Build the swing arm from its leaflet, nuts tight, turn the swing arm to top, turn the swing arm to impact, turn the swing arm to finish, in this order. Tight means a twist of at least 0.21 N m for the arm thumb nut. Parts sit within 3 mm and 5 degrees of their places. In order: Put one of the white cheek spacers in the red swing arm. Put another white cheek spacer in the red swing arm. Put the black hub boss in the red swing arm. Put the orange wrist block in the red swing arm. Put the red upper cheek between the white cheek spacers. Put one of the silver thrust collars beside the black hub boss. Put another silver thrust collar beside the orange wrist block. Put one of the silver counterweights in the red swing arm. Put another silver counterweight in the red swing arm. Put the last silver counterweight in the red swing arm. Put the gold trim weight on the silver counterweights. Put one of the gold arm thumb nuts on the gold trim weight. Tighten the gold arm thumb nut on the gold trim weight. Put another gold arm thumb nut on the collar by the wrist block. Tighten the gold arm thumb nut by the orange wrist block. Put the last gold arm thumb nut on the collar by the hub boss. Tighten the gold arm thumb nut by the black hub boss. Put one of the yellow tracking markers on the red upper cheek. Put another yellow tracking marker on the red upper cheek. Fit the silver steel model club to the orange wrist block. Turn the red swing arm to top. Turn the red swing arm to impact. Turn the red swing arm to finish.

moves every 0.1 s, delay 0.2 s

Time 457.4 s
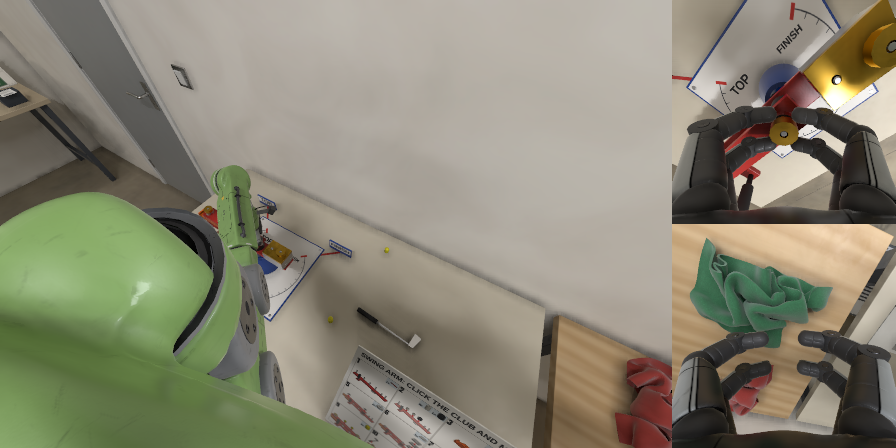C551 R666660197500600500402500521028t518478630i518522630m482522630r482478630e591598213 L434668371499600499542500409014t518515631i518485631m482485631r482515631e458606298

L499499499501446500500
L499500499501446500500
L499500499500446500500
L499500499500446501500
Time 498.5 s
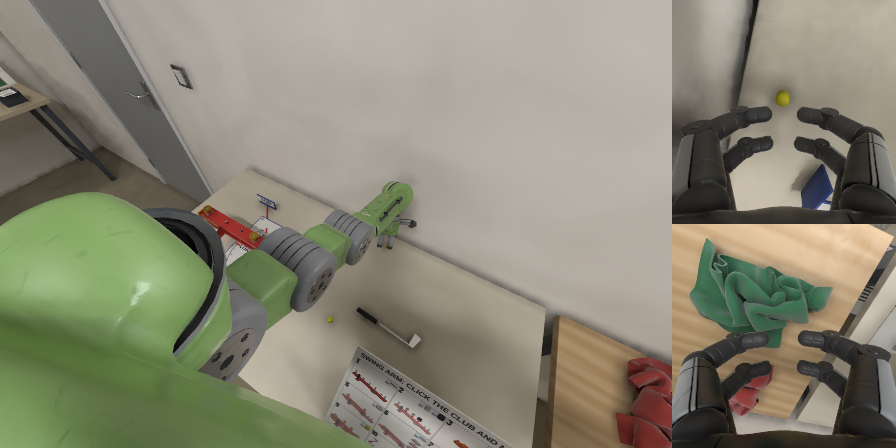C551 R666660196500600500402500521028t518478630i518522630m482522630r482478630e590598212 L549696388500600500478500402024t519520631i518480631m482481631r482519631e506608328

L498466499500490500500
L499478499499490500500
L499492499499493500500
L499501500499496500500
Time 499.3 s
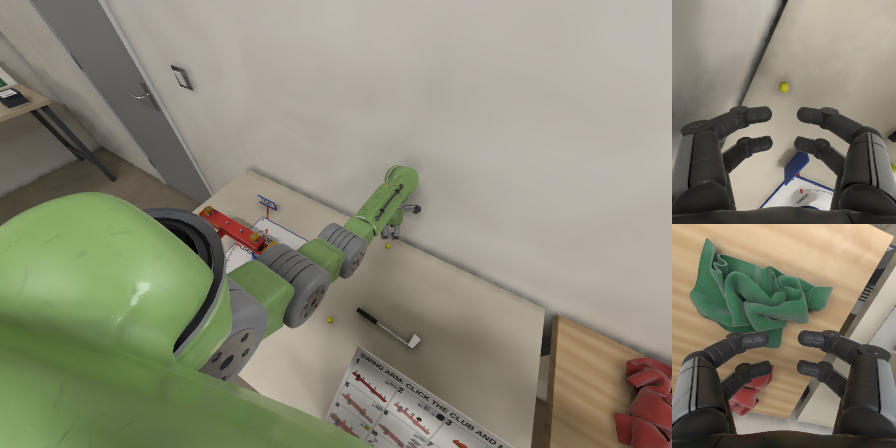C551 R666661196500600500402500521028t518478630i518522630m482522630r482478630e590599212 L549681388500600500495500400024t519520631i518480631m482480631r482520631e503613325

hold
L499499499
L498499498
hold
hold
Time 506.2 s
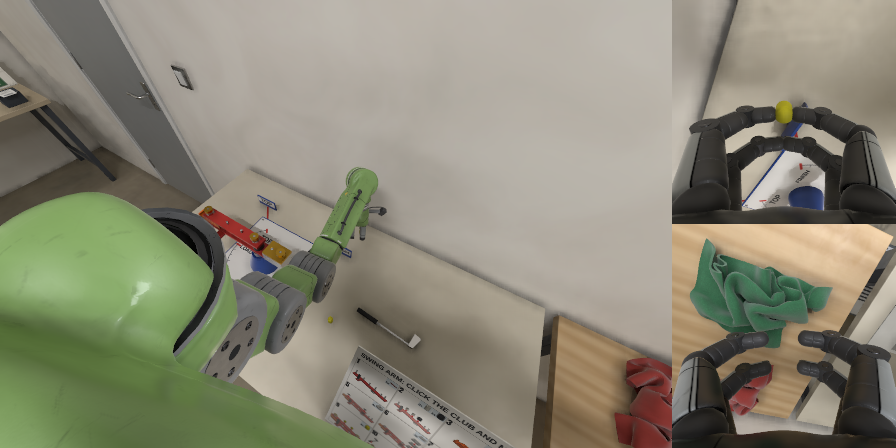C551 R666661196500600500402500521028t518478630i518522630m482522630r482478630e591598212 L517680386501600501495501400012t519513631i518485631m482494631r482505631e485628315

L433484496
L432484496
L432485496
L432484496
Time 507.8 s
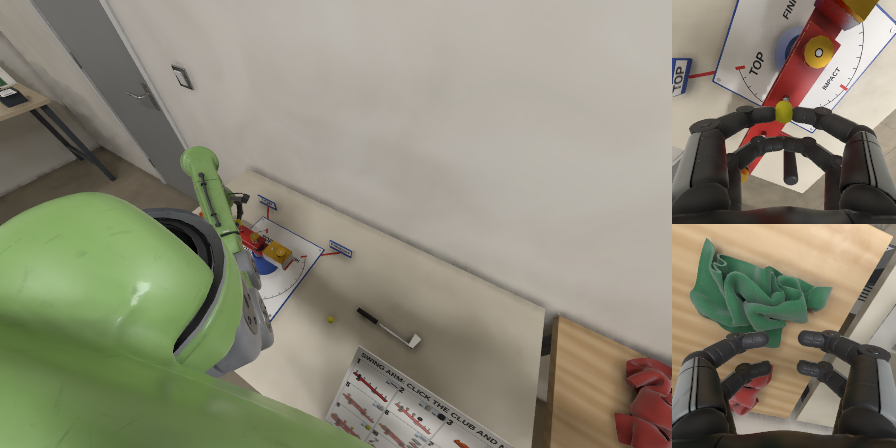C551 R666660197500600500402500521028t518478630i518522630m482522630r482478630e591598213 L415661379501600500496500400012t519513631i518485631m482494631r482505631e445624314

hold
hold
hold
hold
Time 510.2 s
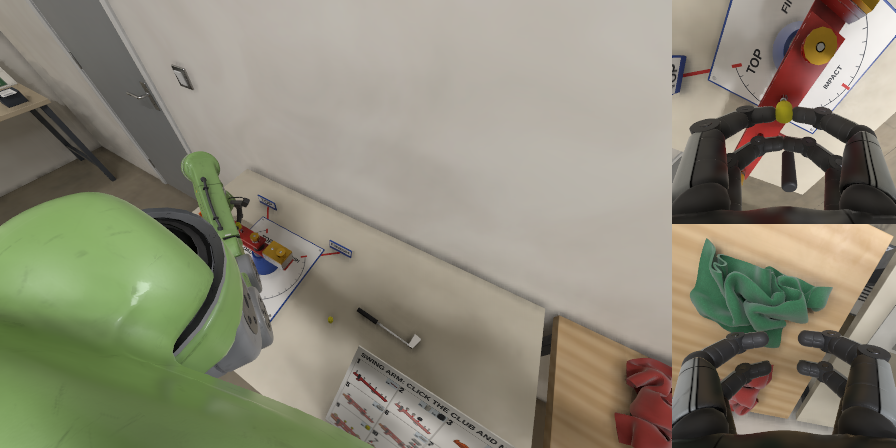C551 R666660197500600500402500521028t518478630i518522630m482522630r482478630e591598213 L415664379500600500496500400012t519514631i518486631m482494631r482505631e446626313

L500505499
L499505499
L499505499
L499505499i501518489
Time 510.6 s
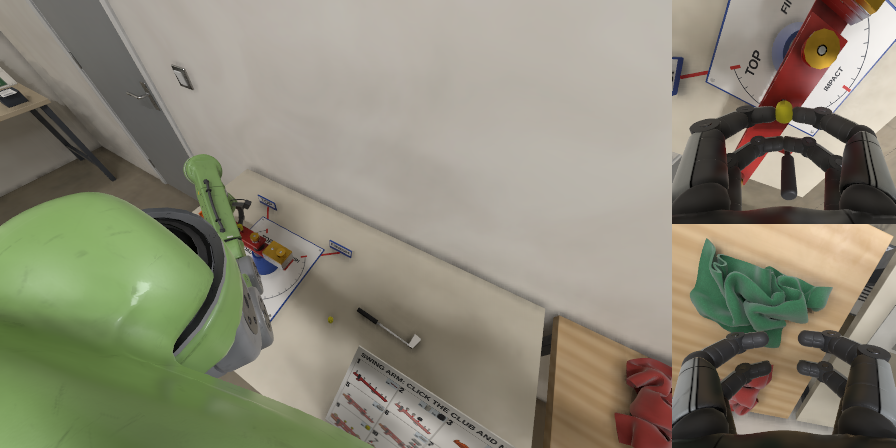C551 R666660197500600500402500521028t518478630i518522630m482522630r482478630e591598213 L416666379500600500496500400012t519514631i518486631m482494631r482505631e447627312

L499505499
L500505499
L500506499i501517490
L500508499500500500500
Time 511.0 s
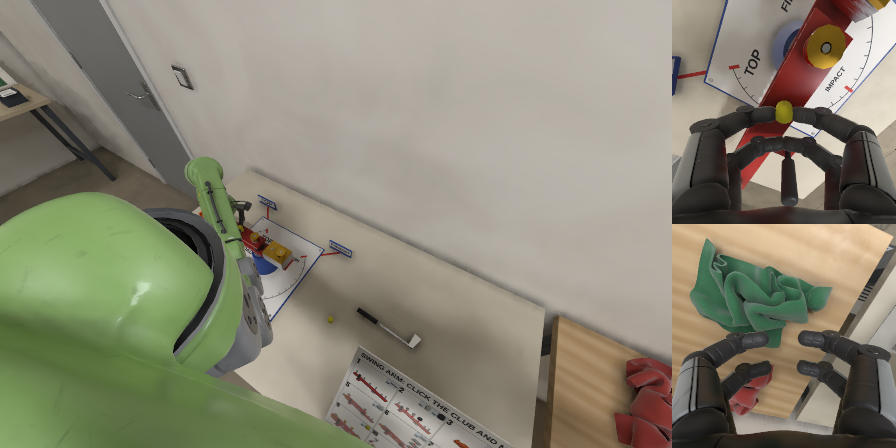C551 R666661197500600500402500521028t518478630i518522630m482522630r482478630e591598213 L415668379500600500496500400012t519514631i518486630m482494631r482505631e446627312

L499508499
L499506498
L499506498
L500507498
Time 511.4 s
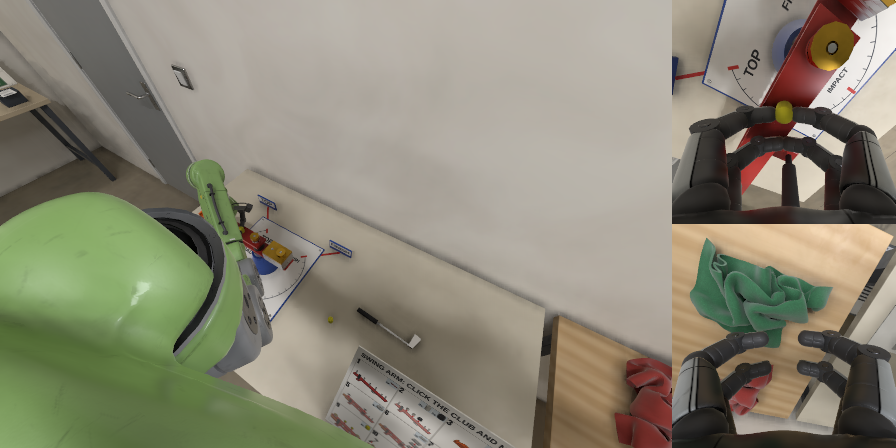C551 R666661197500600500402500521028t518478630i518522630m482522630r482478630e591598213 L415670379500600500496500400012t519513630i518485630m482494631r482505631e447628312

hold
hold
Lt500493496i501513494m500513492r500487492
L499504498t500497499i500505499m500505498r500495498
Lt500501500i500500501m500499500r500501500
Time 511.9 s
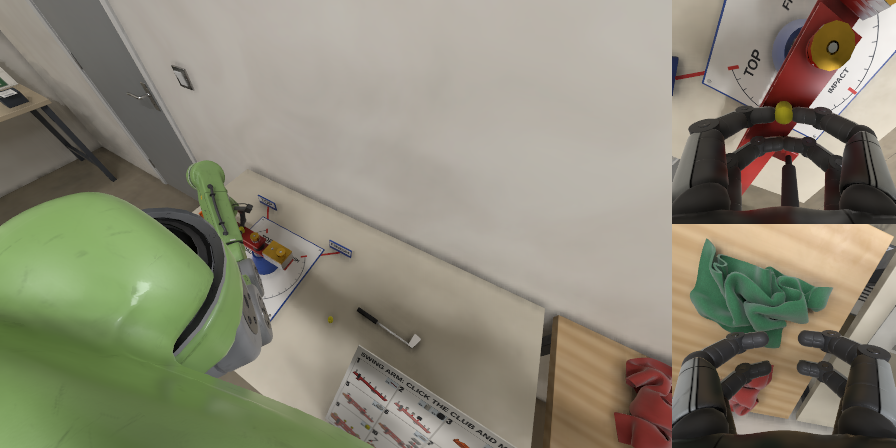C551 R666661197500600500402500521028t518478630i518522630m482522630r482478630e591598213 L415670379500600501496501400012t519513630i518485630m482494631r482505631e447628312

L500503498i500499500
L500502498t500502500i500499500m500498499r500502499
L499498499t500503500i500498499m500498499r500502499
L499490499t500506501i500495500m500493500r500507500
L499481499t500506500i500492500m500488500r500512500
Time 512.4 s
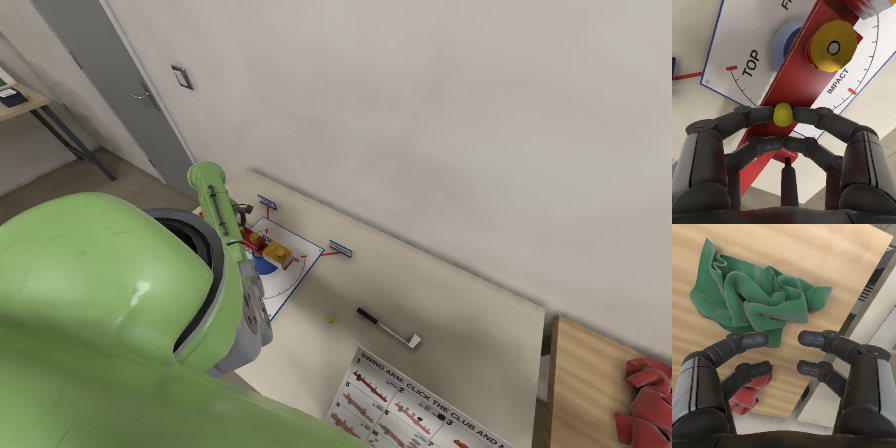C551 R666660197500600500402500521028t518478630i518522630m482522630r482478630e591598212 L416671379500600500496500400016t519515630i518483630m482492631r482507631e447628311

L500475499t500503500i500494500r500511500
L500474499i500498500
L500478500t500499500i500502500
L499484499499500500500i500504500
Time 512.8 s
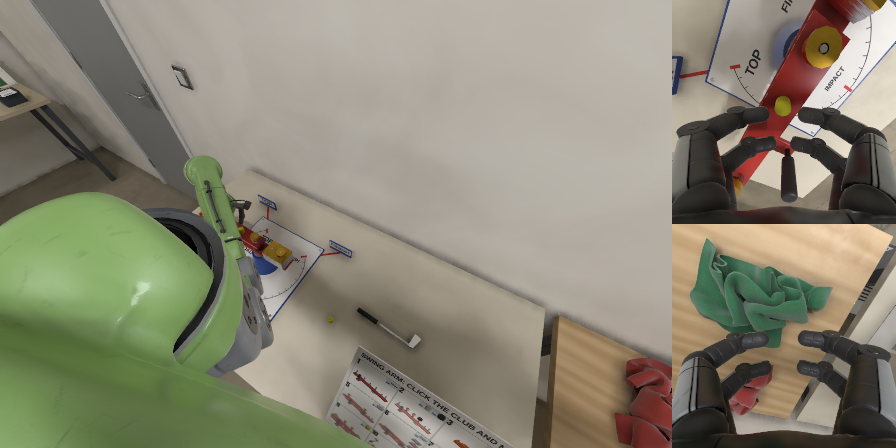C551 R666660197500600500402500521028t518478630i518522630m482522630r482478630e591598213 L415665379500600500496500400028t519521630i518477630m482483631r482517631e446626312

L499491499
hold
hold
hold
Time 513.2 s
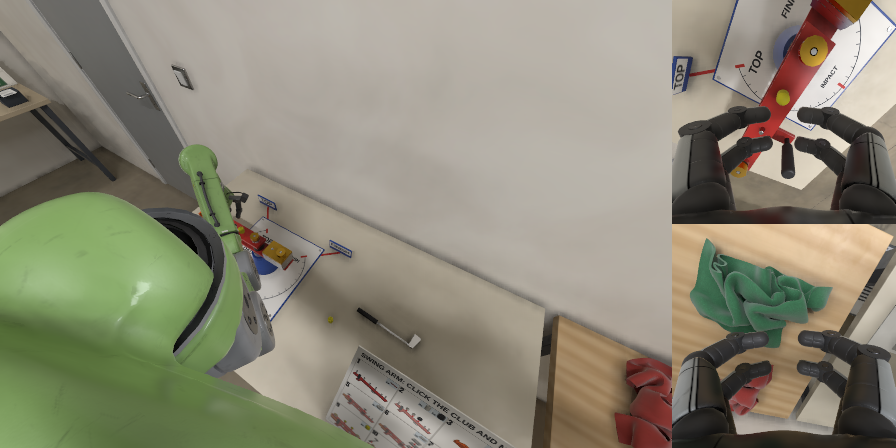C551 R666660197500600500402500521028t518478630i518522630m482522630r482478630e591598213 L415658379500600500496500400025t519520630i518479630m482480631r482520631e446622313

B499503500
B496512500
B491524500
B486537500
B482548500
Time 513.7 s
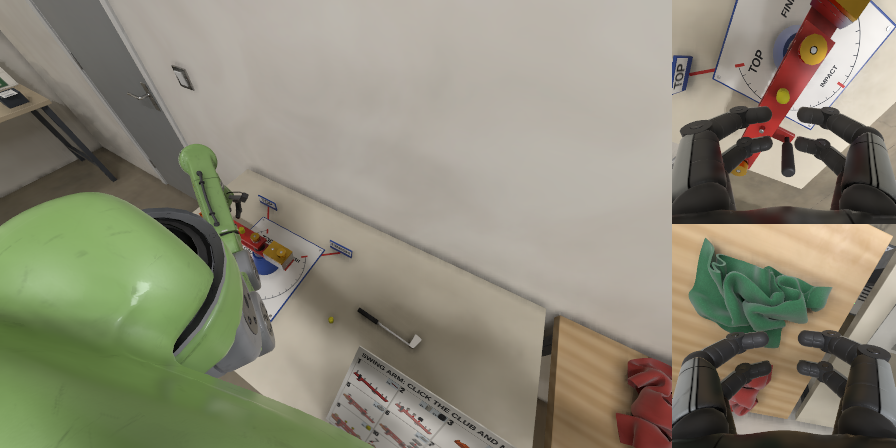C551 R666661197500600500402500521028t518478630i518522630m482522630r482478630e589598213 L415657379499600500496500400024t519520630i518480630m482480631r482520631e444622314

B479556500
B477559500
B477559500
B479556500
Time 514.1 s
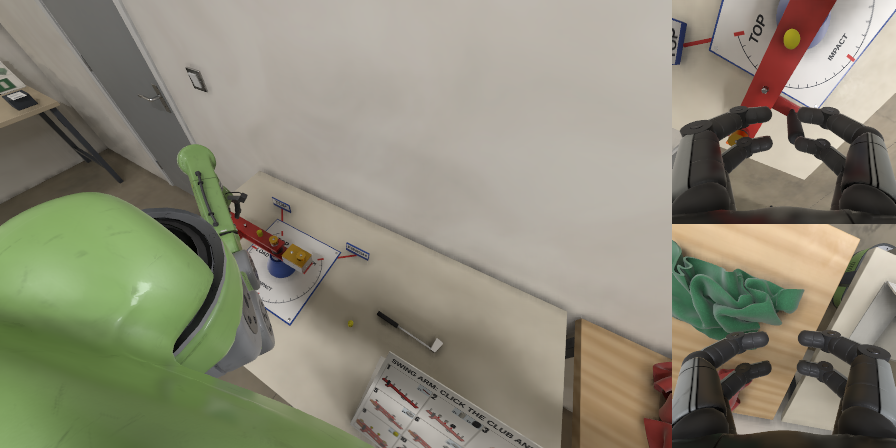C551 R665661197500600500402500521028t518478630i518522630m482522630r482478630e589598213 L414658379500600500496500400024t519520630i518480630m482480631r482520631e444622314

B481550500
B485541500
B489529499
B494516500
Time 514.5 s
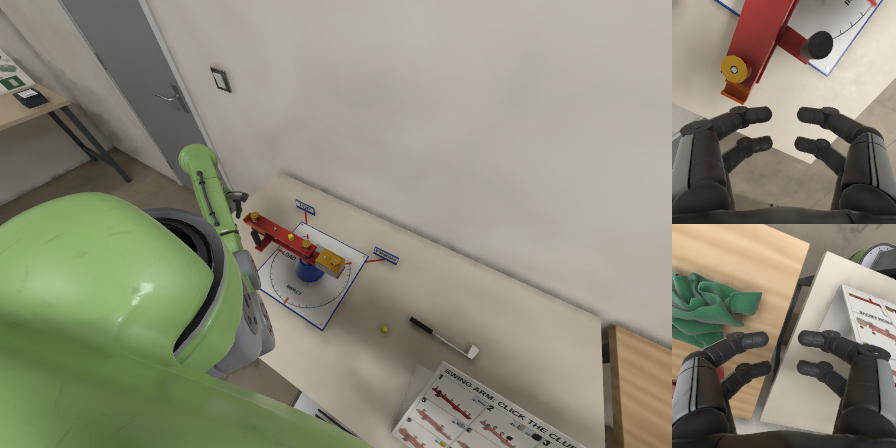C551 R667660197500600500402500521028t518478630i518522630m482522630r482478630e590598213 L416658379500600499496499400024t519520630i518480630m482480631r482520631e445622314

hold
hold
hold
hold
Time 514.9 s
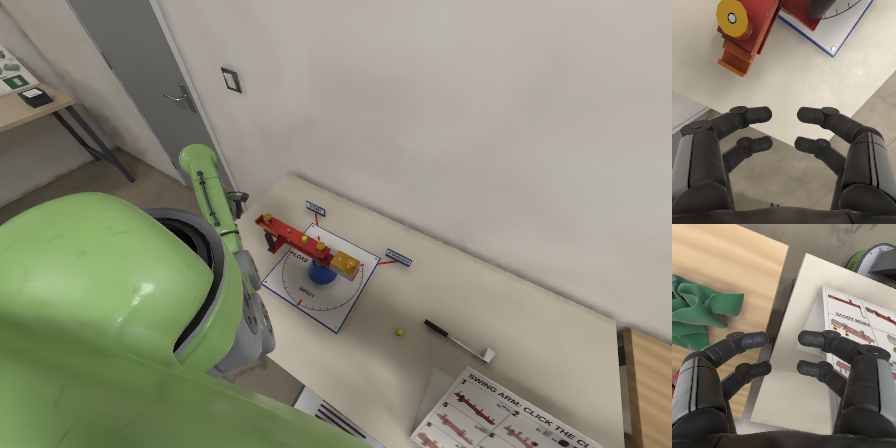C551 R667660196500600500402500521028t518478630i518522630m482522630r482478630e593598212 L417658378500600499496499400024t519520630i518480630m482480631r482520631e448622313

hold
hold
hold
hold
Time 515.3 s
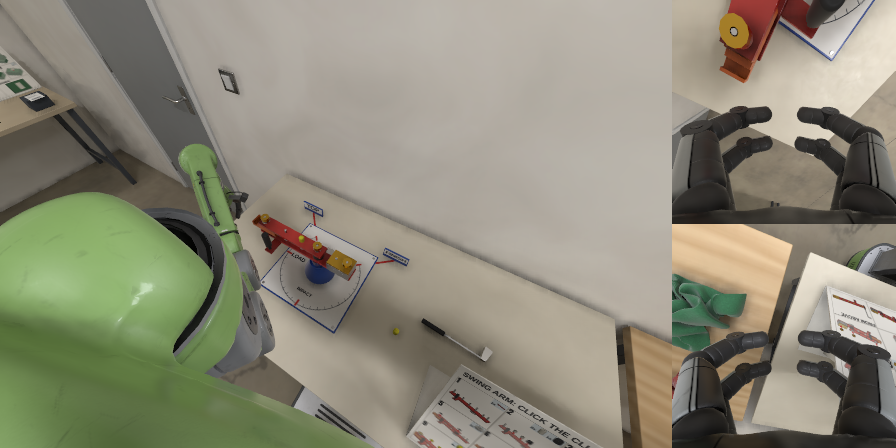C551 R666661197500600500402500521028t518478630i518522630m482522630r482478630e590598213 L415658379500600500496500400024t519520630i518480630m482480631r482520631e445622314

hold
hold
L514499499500503500500
L527499499500505500500
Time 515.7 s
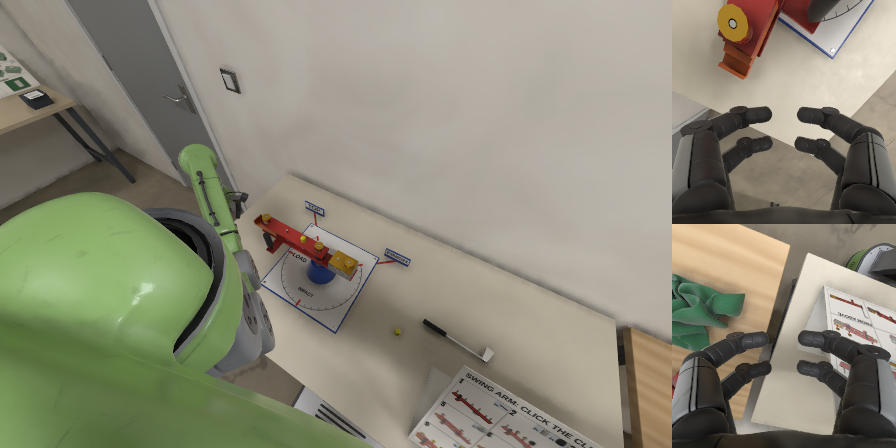C551 R666660197500600500402500521028t518478630i518522630m482522630r482478630e591598213 L416658379500600499496499400024t519520630i518480630m482480631r482520631e446622314

L542498499500508500500
L550498498500510500500
L556498497500511500500
L557499497500510499500
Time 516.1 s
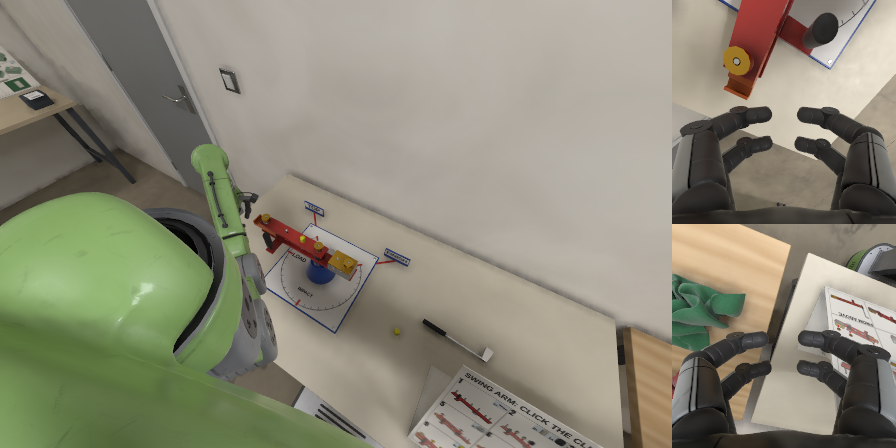C551 R666660197500600500402500521028t518478630i518522630m482522630r482478630e591598212 L428657379499600500487500401024t519520630i518480630m482480631r482520631e454622310

L556500496500510499500
L556502495500511499500
L555503493500511499500
L555503492500511499500
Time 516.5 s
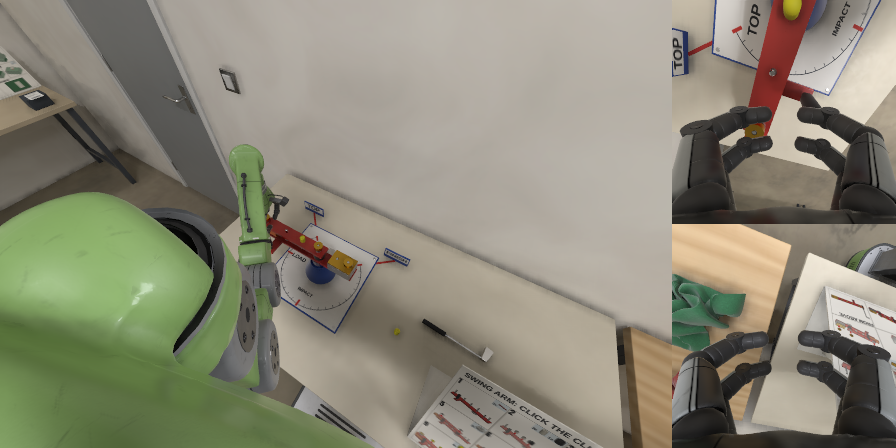C551 R666661197500600500402500521028t518478630i518522630m482522630r482478630e591598213 L451657377499600500473500404024t519520630i518480630m482480631r482520631e462623306

L554503490499511499500
L555503488499511499500
L554505485500510499500
L553504483500511499500
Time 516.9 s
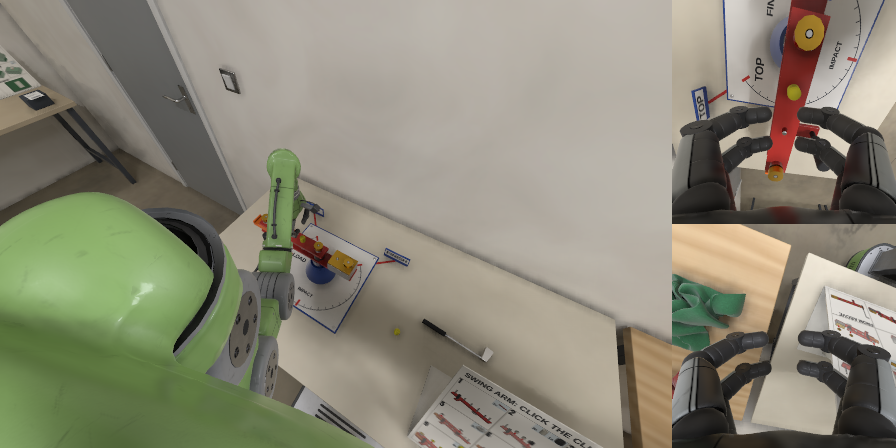C551 R666661197500600500402500521028t518478630i518522630m482522630r482478630e591598213 L474659374499600500458499409024t519520630i518480630m482480631r482520631e469623302

L551504480500511499500
L550504477500511499500
L549504474500511499500
L547505471499511499500
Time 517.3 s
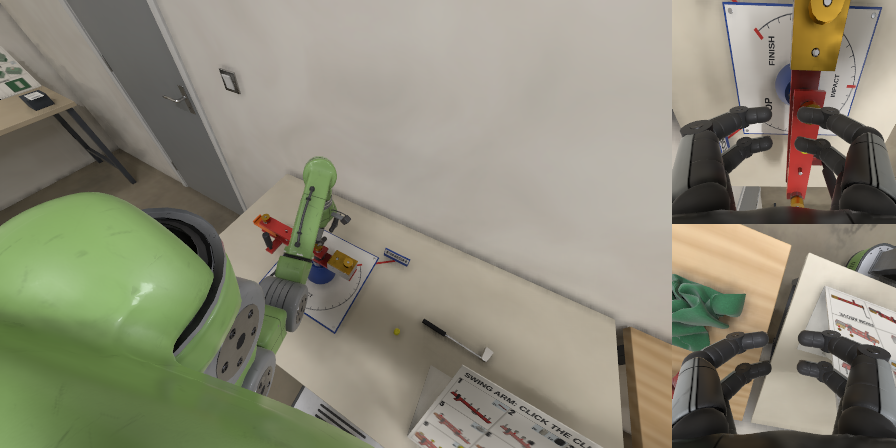C551 R666661197500600500402500521028t518478630i518522630m482522630r482478630e590598213 L497660367499600500445500417024t519520630i518480630m482480631r482520631e475624297

L545506468499510499500
L543508466500510499500
L540511463500510499500
L537515461499511499500
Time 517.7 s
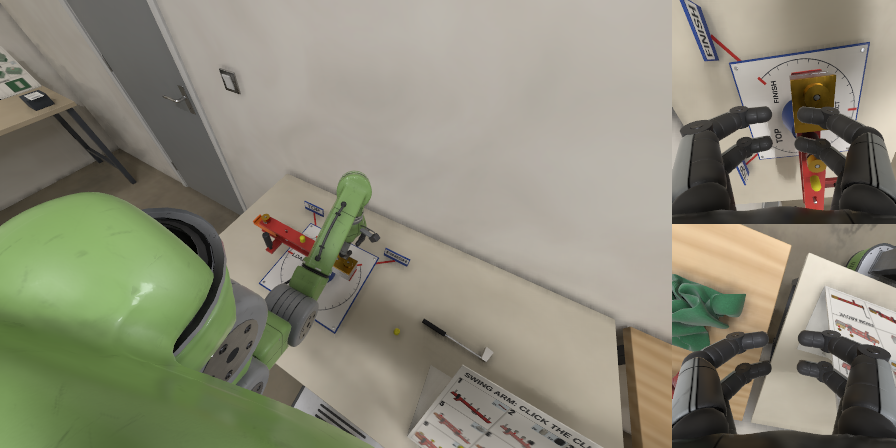C551 R666661197500600500402500521028t518478630i518522630m482522630r482478630e590598213 L514662357499600500434499425024t519520630i518480630m482480631r482520631e478624293

L532520460499510499500
L529524460500510499500
L526527459500509499500
L524528458499509499500
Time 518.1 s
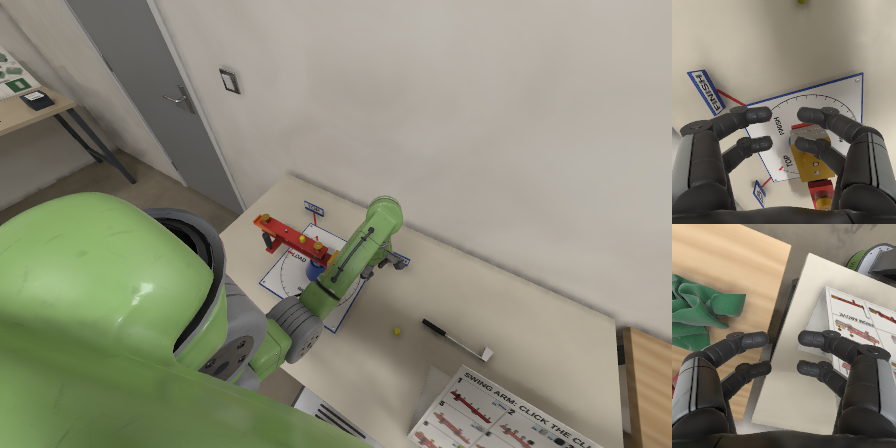C551 R666661197500600500402500521028t518478630i518522630m482522630r482478630e590598213 L532670339499600500423500437024t519520630i518480630m482480631r482520631e480628285

L522530457499509499500
L520530458500509499500
L516527461500508499500
L513524466499507499500
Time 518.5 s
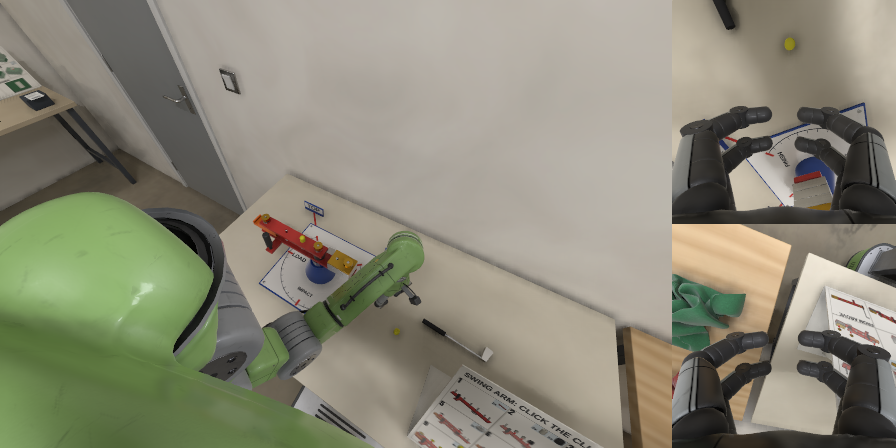C551 R666661197500600500402500521028t518478630i518522630m482522630r482478630e590598213 L542682322499600500415499447024t519520630i518480630m482480631r482520631e479632280

L507521476499505499500
L503518487500503499500
L501511495
hold
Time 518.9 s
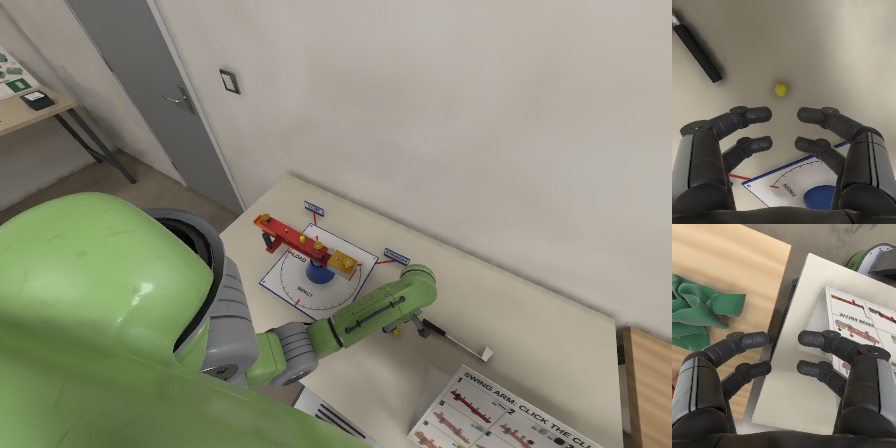C551 R666661197500600500402500521028t518478630i518522630m482522630r482478630e590598213 L547691311499600500411499455024t519520630i518480630m482480631r482520631e478634277

hold
hold
hold
hold
L498499500
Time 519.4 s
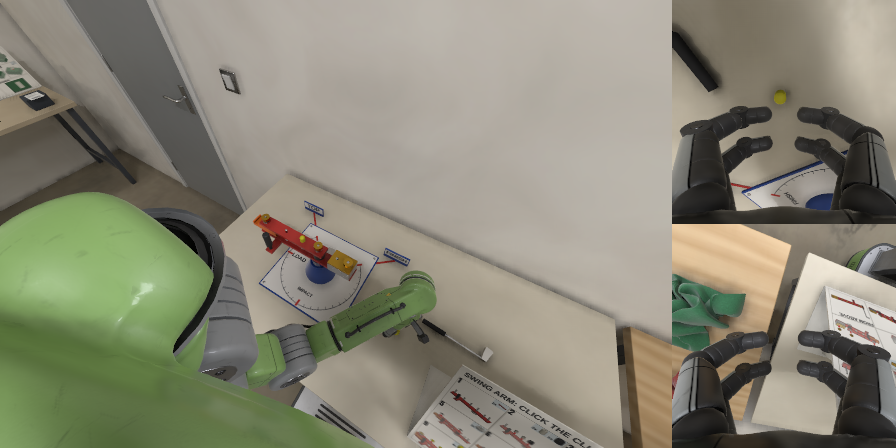C551 R666661197500600500402500521028t518478630i518522630m482522630r482478630e590598213 L548694309500600501410500456024t519520630i518480630m482480631r482520631e478635277

hold
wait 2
L500511502500499500500
L502522504
L501528504500499500500
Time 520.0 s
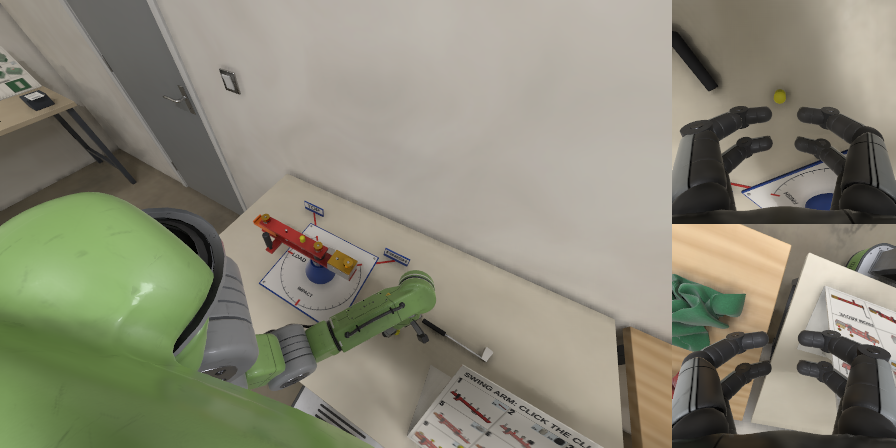C551 R666661197500600500402500521028t518478630i518522630m482522630r482478630e590598213 L548694310500600501410500455024t519520630i518480630m482480631r482520631e478635277

L501527502
L499523500
L499516499500500499500
L498508499
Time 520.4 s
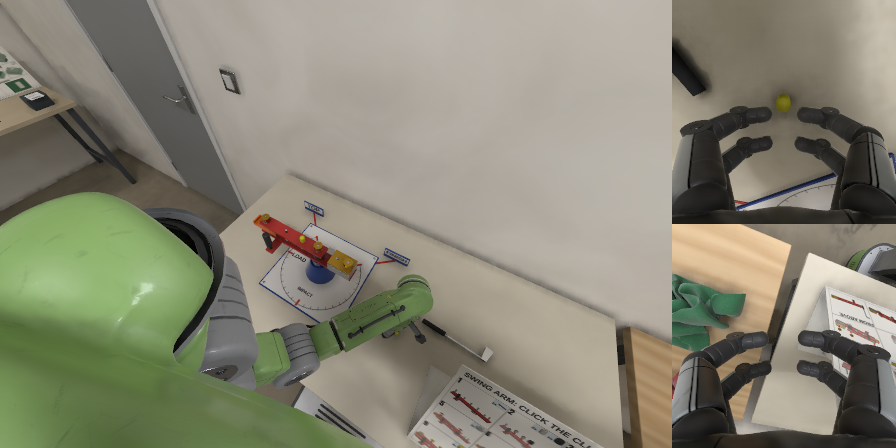C551 R666661197500600500402500521028t518478630i518522630m482522630r482478630e590598213 L548704311499600500411499454024t519520630i518480630m482480631r482520631e479637278

hold
hold
Lt500498500i500502500m500503500r500497500
L500500499t500496500i500505500m500505500r500495500
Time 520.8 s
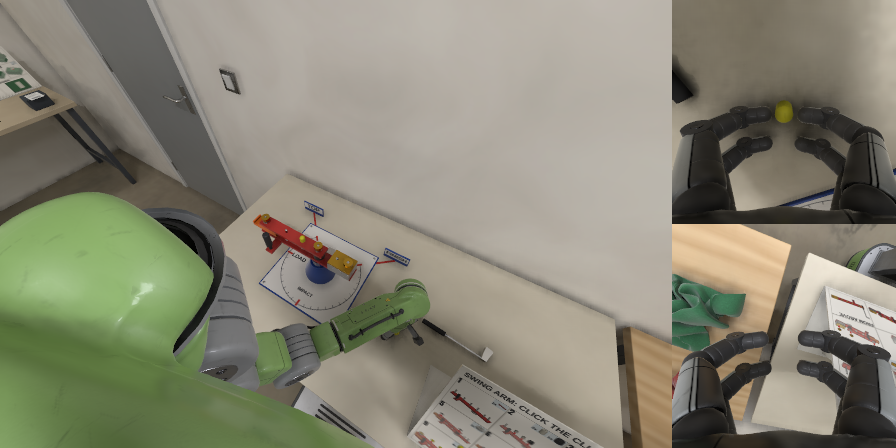C551 R666661197500600500402500521028t518478630i518522630m482522630r482478630e590598213 L548708311500600500411500454024t519520630i518480630m482480631r482520631e479637278

Lt500496500m500505500r500495500
Lt500496500i500505500m500505500r500495500
Li500505500m500505500r500495500
Lt500502500i500499500m500505500r500495500
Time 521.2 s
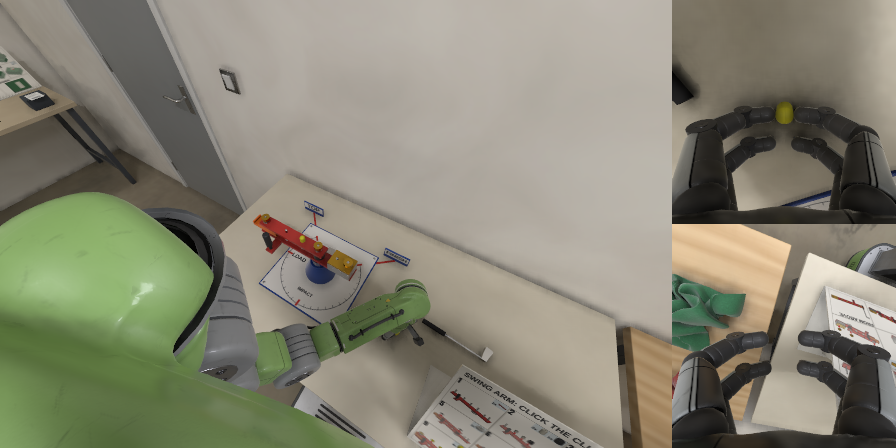C551 R666661197500600500402500521028t518478630i518522630m482522630r482478630e590598213 L549708311500600500411500454016t519516630i518484630m482485631r482515631e479637278

Li500499500m500505500r500495500
Lm500505500r500495500
Lm500505500r500495500
Lm500505500r500495500
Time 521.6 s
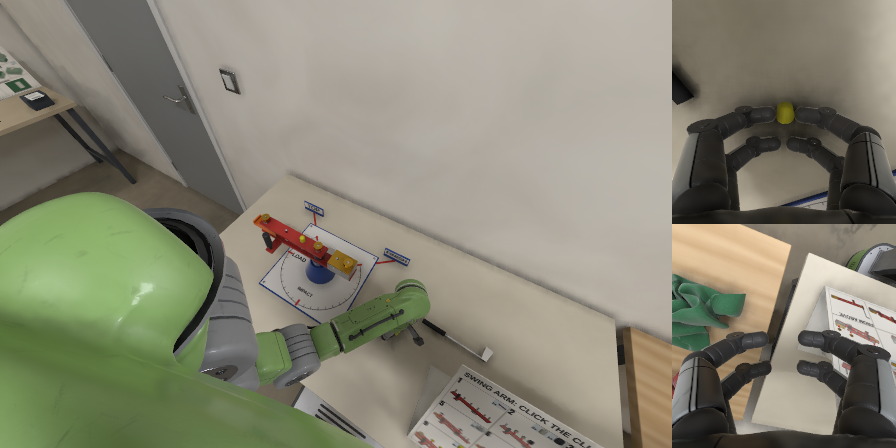C551 R666661197500600500402500521028t518478630i518522630m482522630r482478630e590598213 L549708311500600500411500454018t519518630i518484631m482490631r482510631e479637278

Lt500494498i500507497m500505497r500495497
Lt500496501i500502500m500503500r500497500
Lt500498500m500502499r500499499
Lt499496498i500506497m500508496r500493496
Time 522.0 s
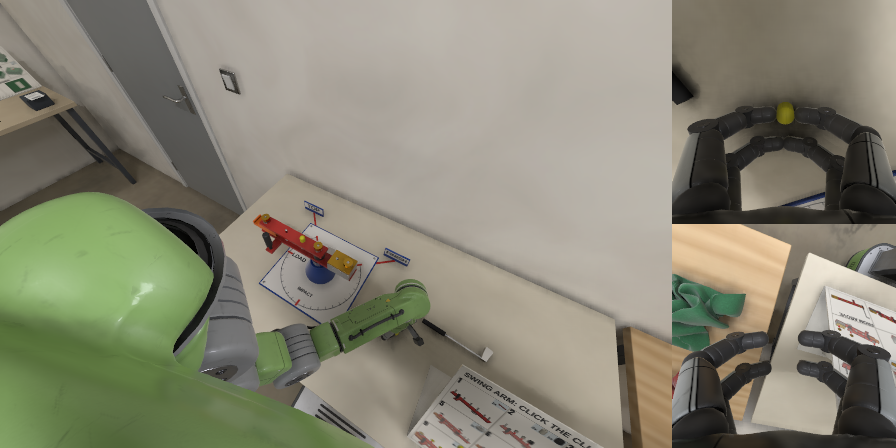C551 R666661197500600500402500521028t518478630i518522630m482522630r482478630e590598213 L549708311500600500411500454014t519516630i518485630m482494631r482506631e479637278

Lt499492495i500513492m500514491r500486491
Lt500489493i500517489m500517488r500483488
Lt500490494i500516491
Lt500489495r500483489
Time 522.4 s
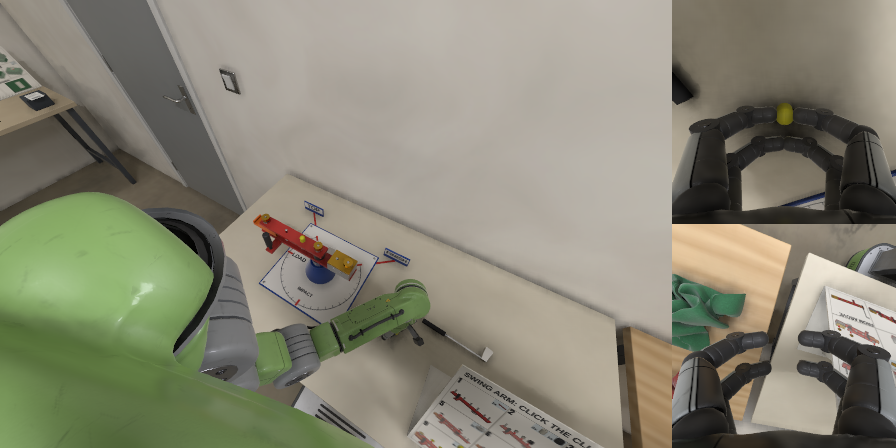C551 R666661197500600500402500521028t518478630i518522630m482522630r482478630e590598213 L549708311500600500411500454012t518515630i518486629m482495631r482506631e479637278

hold
hold
L498486501i500517491
L497473504
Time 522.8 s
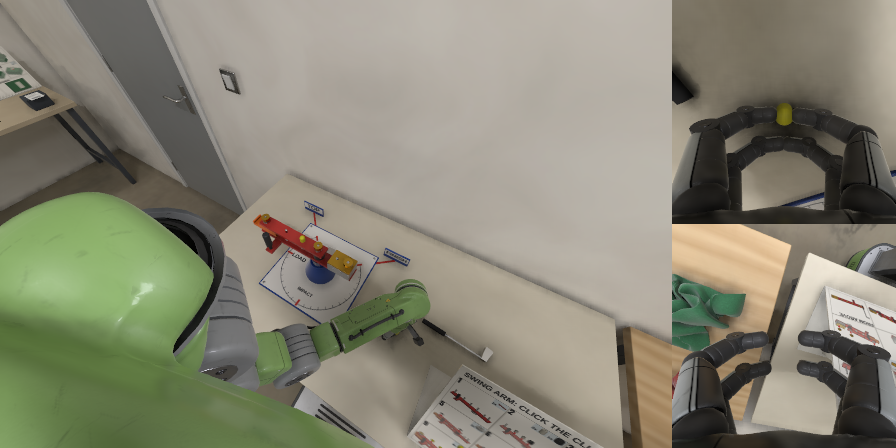C551 R666661197500600500402500521028t518478630i518522630m482522630r482478630e590598213 L549708311500600500411500454012t518514630i518486630m482495630r482505630e479637278

L494464516500501500500
L488464529500503500500
L484463538500503500500
L481464539500503501500
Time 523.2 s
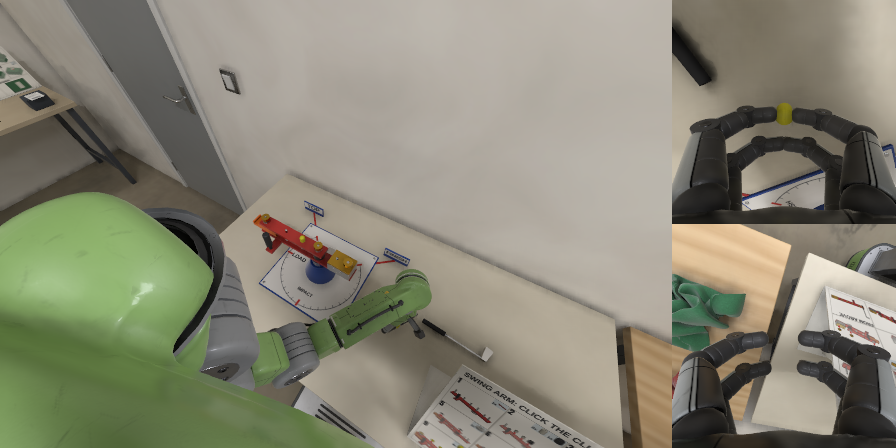C551 R666661197500600500402500521028t518478630i518522630m482522630r482478630e590598213 L547698315501600500411501455012t518514630i518486630m482495630r482505630e479636278

L480463539500504501500
L478464538500504501500
L476465537500503500500
L474466536500503500500
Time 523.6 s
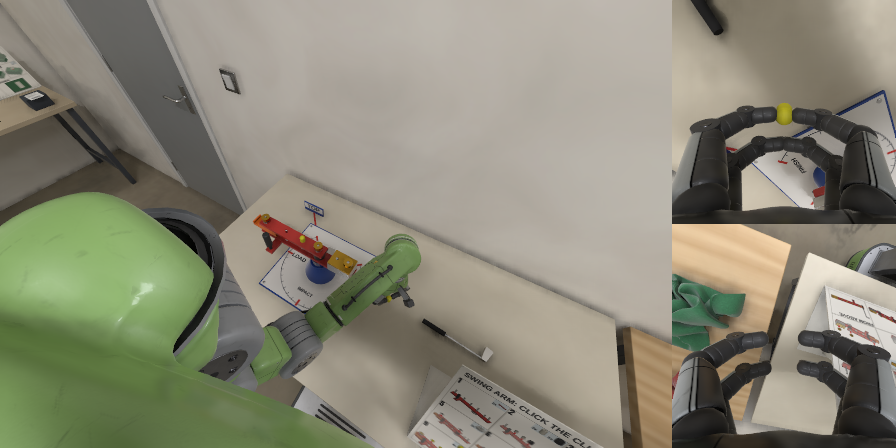C551 R666661197500600500402500521028t518478630i518522630m482522630r482478630e590598213 L540683330500600500408500460012t518514630i518486630m482495630r482505630e480632282

L470468535500504501500
L467470535501504501500
L464474535501504501500
L461479534500504501500
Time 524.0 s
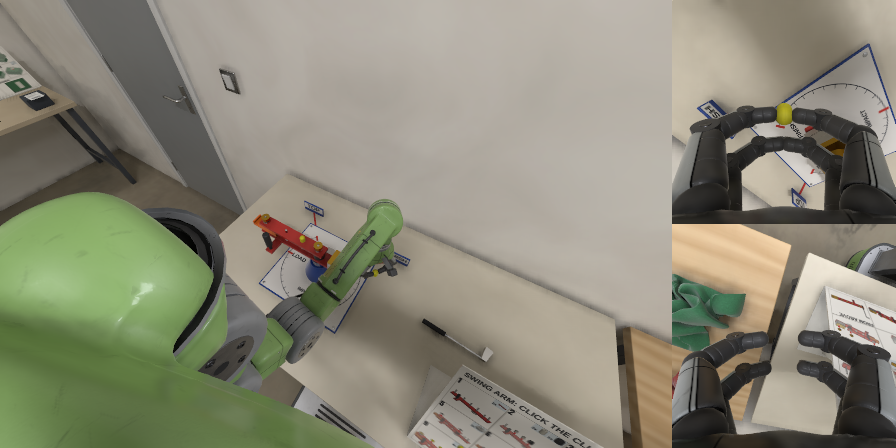C551 R666661197500600500402500521028t518478630i518522630m482522630r482478630e590598213 L527668347501600500406501465012t518514630i518486630m482495630r482505630e480626289

L458485533500504500500
L455489532500504500500
L453493530500504501500t501490494i499517491m500517489
L452495528501504501500i499517491
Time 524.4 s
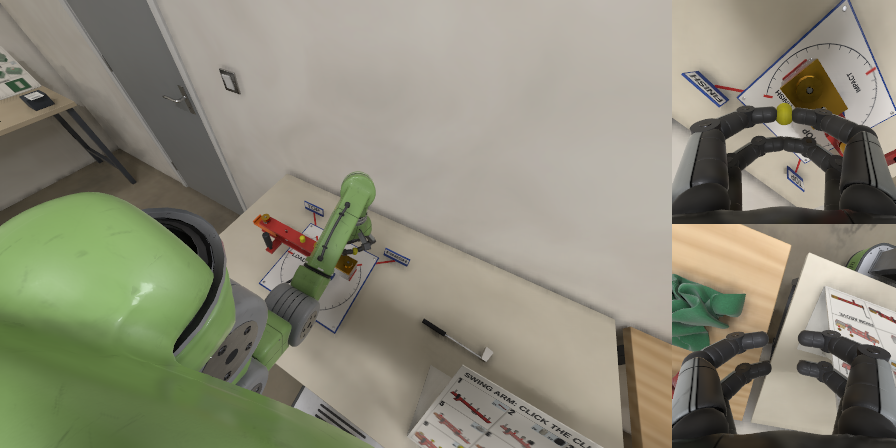C551 R666661197500600500402500521028t518478630i518522630m482522630r482478630e590598213 L513662359501600500405501470012t518514630i518486630m482495630r482505630e478623294

L451497527501504500500i499517491
L450499525501505500500i499517490
L449499524500505501500t499490494i499517490
L448499523500504501500i499516490
